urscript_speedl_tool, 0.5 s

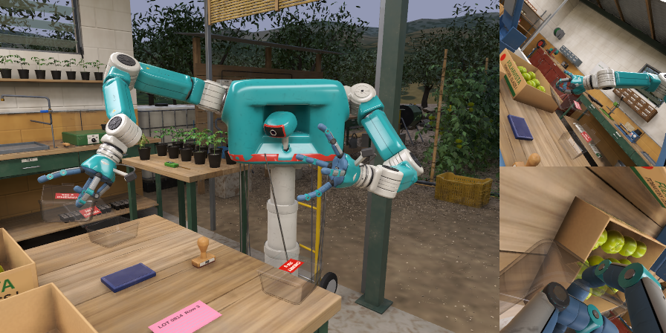R -410 259 805, -39 77 -51, -73 -59 -34, 61, tips 0 22 88, 9 0 119, 0 96 108, -2 0 117. L 137 163 816, -95 -26 -17, 26 -96 5, 126, tips 0 89 113, 88 0 114, 0 -88 113, -88 0 113. Camera 451, 0 21 98, 100 0 0

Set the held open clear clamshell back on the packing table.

speedl(in_tool([-0.163, -0.002, 0.054, 0.06, -0.53, -0.05]), a=5) # right
rq_move(132) # right
set_thumb([0.000, 0.000, 0.000]) # right
set_index([0.000, 0.000, 0.000]) # right
set_middle([0.000, 0.000, 0.000]) # right
set_ring([0.000, 0.000, 0.000]) # right
speedl(in_tool([0.000, 0.000, 0.000, 0.00, 0.00, 0.00]), a=5) # left
rq_move(0) # left
set_thumb([0.000, 0.000, 0.000]) # left
set_index([0.000, 0.000, 0.000]) # left
set_middle([0.000, 0.000, 0.000]) # left
set_ring([0.000, 0.000, 0.000]) # left
